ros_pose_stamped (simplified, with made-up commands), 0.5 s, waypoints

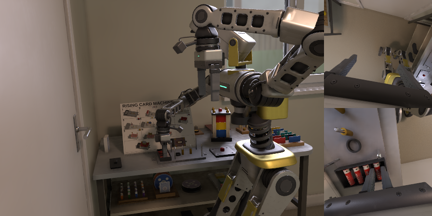R 332 -258 795, 0 0 -100, -2 100 0, 17. L 269 301 1179, 0 0 -100, 0 -100 0, 110. Base. Camera 495 1043 1293, -12 -97 -19, -99 13 -6
right_pose: {position: {x: 0.3320, y: -0.2583, z: 0.7948}, orientation: {x: 0.008, y: -1.000, z: 0.000, w: 0.001}}
right_gripper: {position: 0.0168}
left_pose: {position: {x: 0.2690, y: 0.3013, z: 1.1792}, orientation: {x: -1.000, y: 0.000, z: 0.000, w: 0.000}}
left_gripper: {position: 0.1100}
base: {forward: 0.0000, left: 0.0000, turn_left: 0.000}

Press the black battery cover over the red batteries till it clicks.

right_pose: {position: {x: 0.4001, y: -0.2676, z: 0.8261}, orientation: {x: -0.204, y: -0.979, z: 0.000, w: -0.001}}
right_gripper: {position: 0.0278}
left_pose: {position: {x: 0.2688, y: 0.3014, z: 1.1789}, orientation: {x: -1.000, y: 0.000, z: 0.001, w: 0.000}}
base: {forward: 0.0006, left: 0.0000, turn_left: 0.000}
